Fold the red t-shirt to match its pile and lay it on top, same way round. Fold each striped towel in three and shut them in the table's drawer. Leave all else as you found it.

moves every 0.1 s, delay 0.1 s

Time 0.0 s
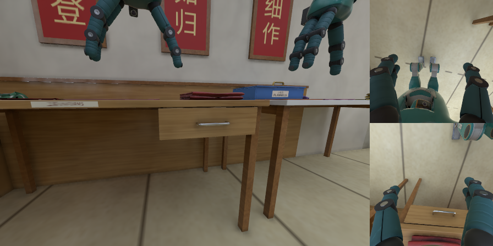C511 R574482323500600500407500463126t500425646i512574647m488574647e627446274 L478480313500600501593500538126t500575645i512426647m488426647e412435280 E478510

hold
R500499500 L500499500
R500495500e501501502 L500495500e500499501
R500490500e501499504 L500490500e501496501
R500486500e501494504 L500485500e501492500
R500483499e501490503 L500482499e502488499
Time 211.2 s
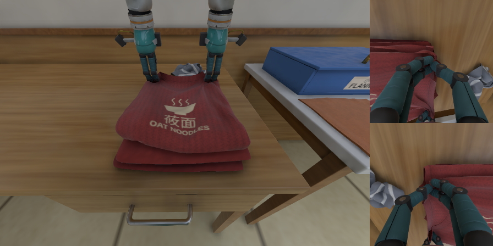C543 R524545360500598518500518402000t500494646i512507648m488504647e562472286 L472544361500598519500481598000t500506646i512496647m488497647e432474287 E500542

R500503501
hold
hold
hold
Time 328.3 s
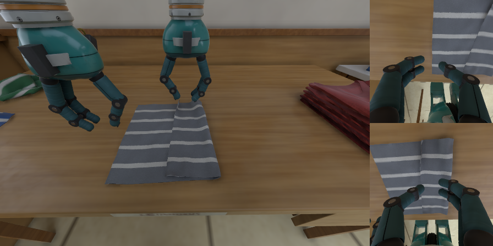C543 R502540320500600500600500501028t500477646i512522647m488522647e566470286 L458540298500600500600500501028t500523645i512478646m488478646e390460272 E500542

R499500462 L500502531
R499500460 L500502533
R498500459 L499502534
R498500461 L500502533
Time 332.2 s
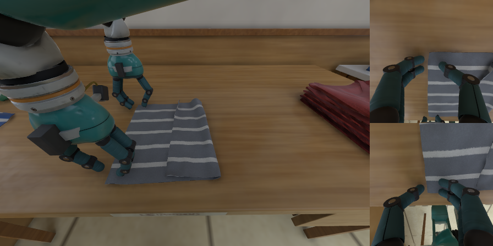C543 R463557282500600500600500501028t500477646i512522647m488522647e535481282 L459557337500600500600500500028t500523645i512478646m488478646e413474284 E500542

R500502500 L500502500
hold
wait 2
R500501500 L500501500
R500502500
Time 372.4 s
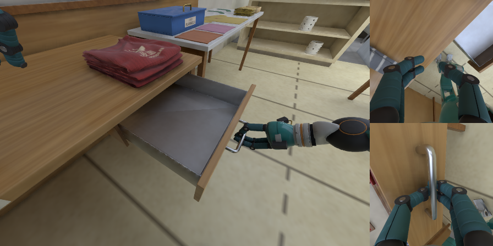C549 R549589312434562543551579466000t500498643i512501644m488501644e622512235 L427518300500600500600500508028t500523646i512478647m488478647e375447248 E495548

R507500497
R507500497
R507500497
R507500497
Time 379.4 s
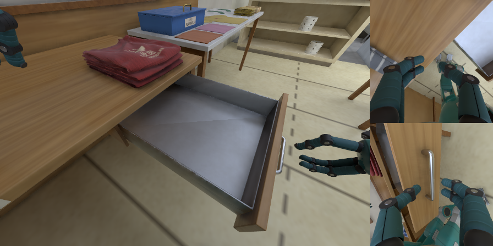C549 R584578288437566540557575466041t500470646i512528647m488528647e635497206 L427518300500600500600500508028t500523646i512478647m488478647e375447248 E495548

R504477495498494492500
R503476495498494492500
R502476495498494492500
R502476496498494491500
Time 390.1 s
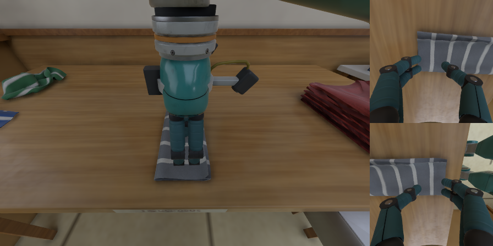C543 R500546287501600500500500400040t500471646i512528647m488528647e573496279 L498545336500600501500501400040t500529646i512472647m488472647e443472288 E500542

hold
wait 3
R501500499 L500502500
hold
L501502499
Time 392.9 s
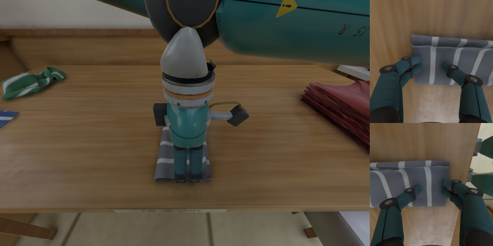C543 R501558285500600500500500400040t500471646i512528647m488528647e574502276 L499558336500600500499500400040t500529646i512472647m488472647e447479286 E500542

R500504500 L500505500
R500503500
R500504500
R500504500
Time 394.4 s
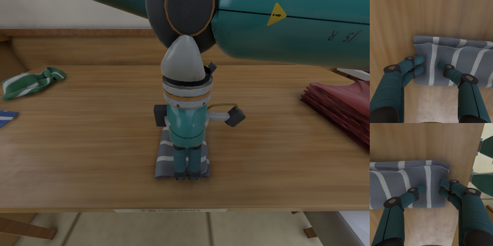C543 R501559286500600500500500400027t500478646i512523646m488522646e574502276 L499558335501600501499501400025t500520646i512479647m488478647e446480286 E500542

R501503504t500505500i500496500m500495500 L499504496t500494500i500506500m500505500
R501503505t500505500i500496500m500495500 L499504496t500494500m500505500
Rt500506499 L499503496t500494500i500506500m500505500
R500503504t500506500i500496501m500495501 L499504497t500494500i500506500m500505500
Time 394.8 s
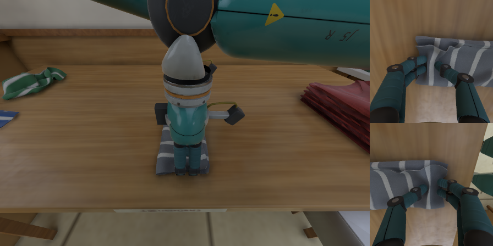C543 R501559287500600500500500400017t500484646i512519646m488518646e574502276 L499558334501600501500501400014t500514646i512483647m488482647e445479287 E500542

R501503505t500505500m500496500 L499504497t500494500i500506500m500505500
R501503505t500505500i500496500m500495500 L499504496t500493499i500506500m500505500
R501503504t500506500i500495500m500495500 L499504496t500493499i500506500m500505500
R501503504t500506500m500495500 Lt500493499i500506499m500505500
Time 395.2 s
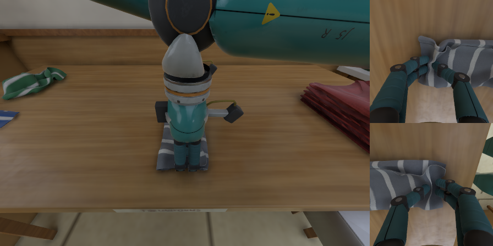C543 R501559289500600500500500400008t500489646i512516646m488514647e574502276 L499558333501600501499501400004t500508646i512488647m488486647e444479287 E500542

Rt500506500i500496501m500495500 Lt500493499i500502499m500505500
Rt500507499i500495500m500499500 Lt500498499m500506500
Rt500507499i500495500 Lt500492496i500506498m500505498
Rt500503498i500497499 Lt500482490i500514494m500512494
Rt500513493i500491496m500489496 Lt500473484i500521491m500519491
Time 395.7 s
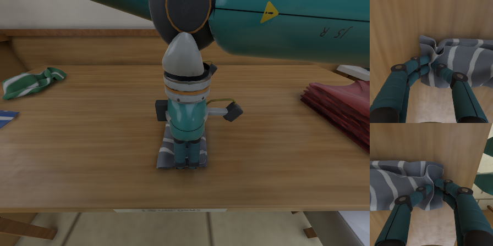C543 R501559289499600500500500400003t500493647i512513647m488514647e574501276 L499558333501600501499501400001t500507647i512489647m488489647e443479287 E500542

Rt500522487i500483492m500481492 Lt500471482i500522489m500521490
R501503501t500529482i500478490m500475489
Rm500478490 L500503500
Rt500525484
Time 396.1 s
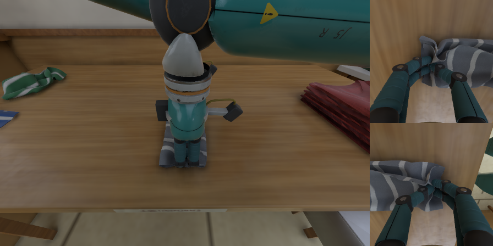C543 R501559289500600500500500400000t500497645i512508645m488510646e574501276 L499558332501600500499500400000t500503645i512492646m488491645e443479287 E500542

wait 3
R501498499 L500498500
R501493499 L500493500
R500487500 L499488501
R500483500499500499500 L499483501
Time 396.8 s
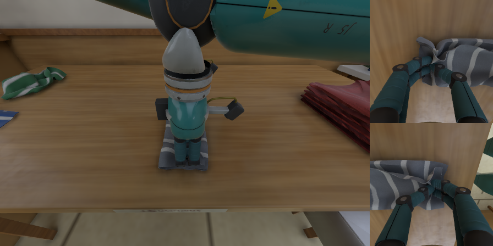C543 R501558289500600501500501400000t500498644i512507645m488509646e574501277 L499557332501600500499500400000t500503645i512493646m488492645e443478287 E500542

R500482499 L500482500500500501500
R500484499 L501483500
R500486500 L500486500
R501489500 L499489500
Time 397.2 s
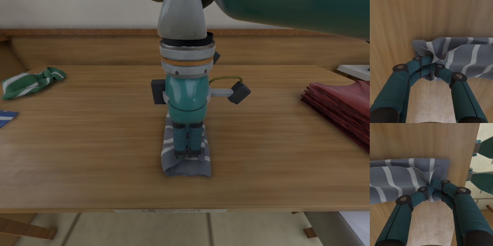C543 R501550289500600500500500400000t500498644i512507645m488509646e574497278 L499549332500600500499500400000t500503645i512493646m488492645e442474287 E500542

hold
R500499500 L500499500
hold
hold
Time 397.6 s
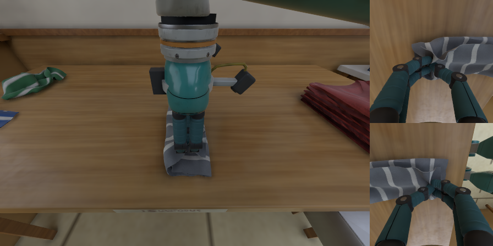C543 R501547289500600500500500400000t500498644i512507645m488509646e574496279 L499546332500600500499500400000t500503645i512493646m488492645e441472288 E500542

hold
R500504499 L500504500
R500507499 L500507500
R500510499 L500511500
R499511500 L500512500
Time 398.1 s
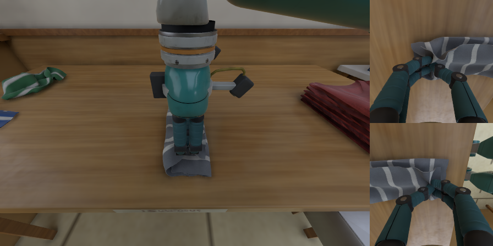C543 R501549289500600500500500400000t500498644i512507645m488509646e574496279 L499548332500600500499500400000t500503645i512493646m488492645e441473288 E500542

R500513500 L500513500
R500514499 L501513500
R500513499 L501514500
R499512499 L500513500
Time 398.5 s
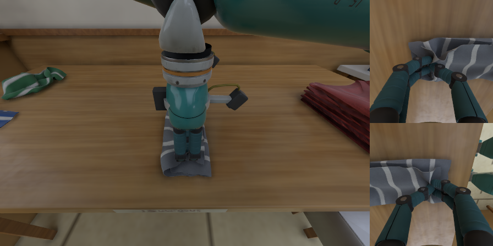C543 R501554289501600500500500400000t500498644i512507645m488509646e574499278 L500553332500600500499500400000t500503645i512493646m488492645e443476287 E500542

R500510500500501501500 L499511500500499500500
R500508500 L500508500
hold
L500503500
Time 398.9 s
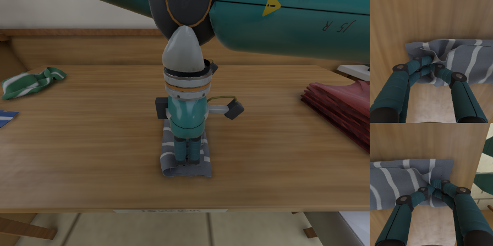C543 R501558289500600500499500400000t500498644i512507645m488509646e574501276 L499557332500600500500500400000t500503645i512493646m488492645e444478287 E500542

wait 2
Rt500524485i500484492m500481491 Lt500476484
R500500499t500513491i500492496m500489495 L500502501t500486490i500510494m500509495
R500500498t500491499i500508500m500506499 L500502502t500508499i500493500m500493500
R500500497t500477501i500519502m500518501 L500502503t500523500i500481501m500482501
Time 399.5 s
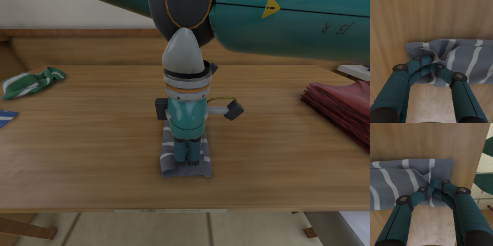C543 R501558289500600500499500400000t500497644i512507645m488509646e574501276 L499557332500600500500500400000t500504644i512493645m488492645e444479287 E500542

R500500497t500474501i500522502m500520501 L500502503t500527501i500478502m500479502
R500500498t500479502 L501501502t500523501
R500500497t500490500i500507500m500507500 L500500502i500492500m500492500
R500500497t500497500i500502500 L500500502i500496500m500498500
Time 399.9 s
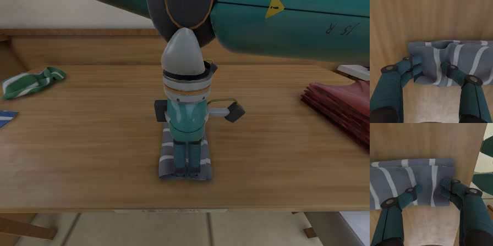C543 R501558288500600500499500400039t500472646i512527647m488528647e574501276 L500557334500600500500500400039t500529645i512473647m488473646e445479286 E500542

R500501498 L500500503t500503501i500497500
R500501498 L500501503t500498500i500502500m500503500
R500501497t500501500 L500501503t500490498i500509498m500507498
R500501497 L500501502t500497500i500501500m500500501
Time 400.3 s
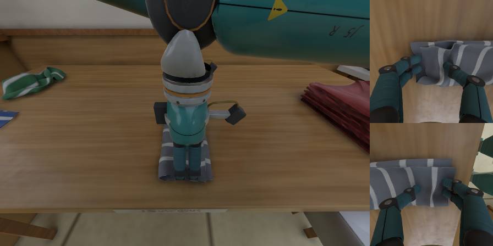C543 R501558286500600500499500400041t500470645i512528646m488528646e574502276 L499558335500600500500500400042t500531645i512472646m488473646e446479286 E500542

R500501497 L500501502t500496500i500503500m500504500
R500501497 L500501503t500503501i500496501m500496501
L500502502
R500501499 L500502501m500497500
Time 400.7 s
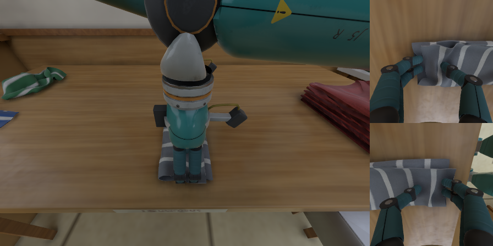C543 R501559285500600500499500400040t500471645i512528646m488528646e574502276 L500558336500600500500500400036t500527645i512475646m488474646e447480286 E500542

R500501499 Li500497500
Lt500501501
Li500496501
Lt500501501
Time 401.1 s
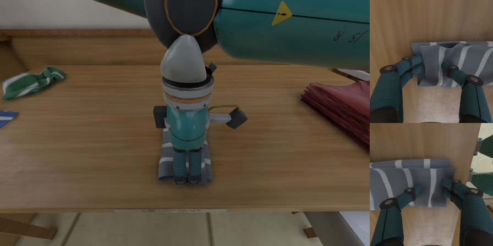C543 R501559285500600500499500400040t500471645i512527646m488528646e574502276 L500558336500600500500500400038t500529645i512474646m488473646e448480286 E500542

hold
Li500496501
L500500501t500501500
R500495500i500502501 L500496501
R501490499 L500490501
R501487499i500501500 L500487501500501500500i500499501
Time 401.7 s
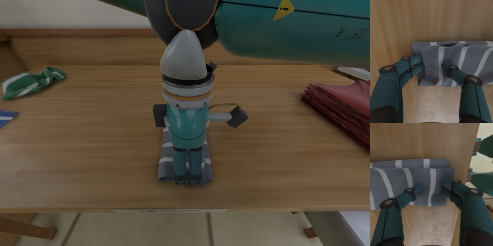C543 R501558285500600500499500400040t500471645i512528647m488528646e574502276 L500557336500600500500500400041t500529646i512470647m488472646e448480286 E500542

R500488499500499499500 L500487501i500501500
R500491500500496499500 L500491501499497500500i500502499
R500493500500493500500 L500493501500493499500i500502499
R501495499500489500500 L501496500500489500500
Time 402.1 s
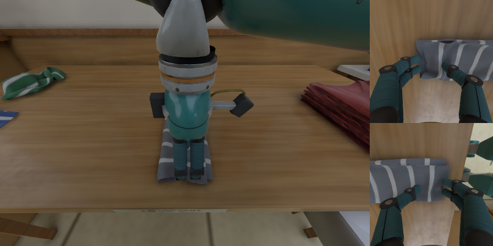C543 R501553285500600500503500400040t500471645i512528647m488528646e574499277 L499552337500600500503500400041t500530646i512471647m488472646e447477287 E500542

R500495499500485500500 L501496501500485500500
R501496499500483500500 L501497501500483500500
R502497500500483500500 L500496501500483500500
R502497500500483500500 L501496500500483500500
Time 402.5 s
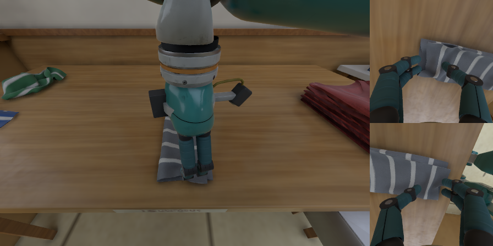C543 R501551284500600500525500403040t500471645i512529647m488528646e575497278 L500550337500600500524500403040t500530646i512472646m488472646e447476287 E500542

R502496499500482500500 L502497501500483500500
R502496499500482500500 L502497501499483500500
R502497500500482500500 L503497500499482500500
R503497500500483500500 L503497500500482501500
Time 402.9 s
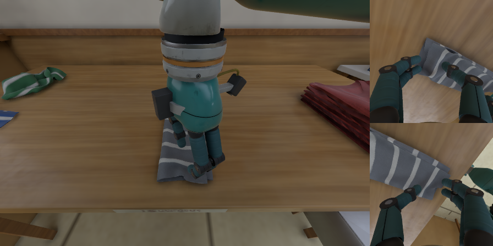C543 R502549284500600500549500413040t500471645i512529647m488528646e576494279 L500549337501600499548499413040t500530646i512472646m488472646e447475287 E500542

R504497500500482500500 L503498500500482501500
R504497499500482500500 L504498501500482500500
R504498499500483500500 L504499501500482500500
R504498500500483500500 L504498500500483500500
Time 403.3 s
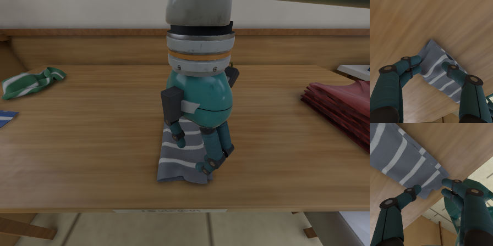C543 R504548284500600500571500429040t500471645i512529647m488528646e577491280 L502548337500600500570500429040t500530646i512472646m488472646e449474287 E500542

R504498500499482500500 L504498500500483500500
R504498500499482500500 L504498500500483500500
R505498500500483500500 L504499500500483500500
R506499500500484500500 L505499501500483501500
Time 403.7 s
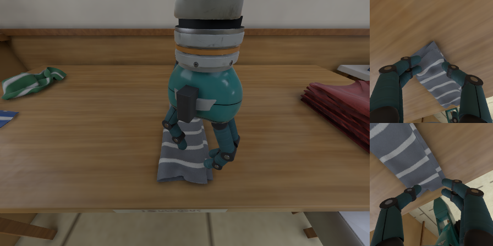C543 R505547284500600500587500450040t500471645i512529647m488528646e579489280 L504547337500600500586499449040t500530646i512472646m488472646e451474287 E500542

R506499500500484500500 L506499501500483501500
R505499500500484500500 L506499500500484500500
R505499500500484500500 L505500500500485500500
R505499500500484500500 L505500500500485500500
